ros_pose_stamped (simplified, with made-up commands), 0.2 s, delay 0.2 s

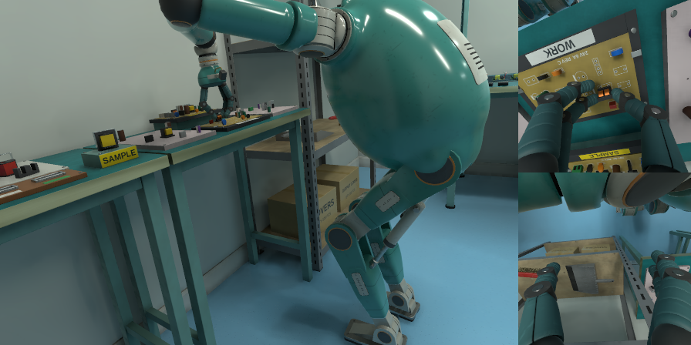R 220 -283 1035, 1 -1 -100, 0 100 -1, 126, tips 0 -75 146, 12 74 147, -12 74 147. L 431 278 845, -1 -4 -100, 32 95 -4, 19, tips 0 18 146, 12 -22 147, -12 -14 148. Base. Camera -321 1001 949, 62 -73 -29, -78 -61 -12
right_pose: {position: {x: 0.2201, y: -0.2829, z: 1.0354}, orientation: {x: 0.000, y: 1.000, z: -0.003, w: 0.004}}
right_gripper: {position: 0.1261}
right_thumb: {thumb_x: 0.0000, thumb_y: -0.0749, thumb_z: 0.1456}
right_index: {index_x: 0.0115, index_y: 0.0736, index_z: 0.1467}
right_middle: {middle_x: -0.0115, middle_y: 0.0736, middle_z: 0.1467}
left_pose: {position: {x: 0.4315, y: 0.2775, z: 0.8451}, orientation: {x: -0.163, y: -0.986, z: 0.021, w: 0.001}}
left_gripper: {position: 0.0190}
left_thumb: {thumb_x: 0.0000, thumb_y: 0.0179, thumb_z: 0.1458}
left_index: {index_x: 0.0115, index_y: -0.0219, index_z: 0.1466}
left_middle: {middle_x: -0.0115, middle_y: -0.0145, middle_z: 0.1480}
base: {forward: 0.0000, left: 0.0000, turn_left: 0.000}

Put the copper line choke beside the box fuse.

right_pose: {position: {x: 0.2200, y: -0.2827, z: 1.0358}, orientation: {x: 0.000, y: 1.000, z: -0.003, w: 0.004}}
left_pose: {position: {x: 0.4314, y: 0.2777, z: 0.8416}, orientation: {x: -0.163, y: -0.986, z: 0.021, w: 0.000}}
left_gripper: {position: 0.0044}
left_thumb: {thumb_x: 0.0000, thumb_y: 0.0108, thumb_z: 0.1433}
left_index: {index_x: 0.0115, index_y: -0.0223, index_z: 0.1465}
left_middle: {middle_x: -0.0115, middle_y: -0.0044, middle_z: 0.1445}
base: {forward: 0.0001, left: -0.0001, turn_left: 0.000}
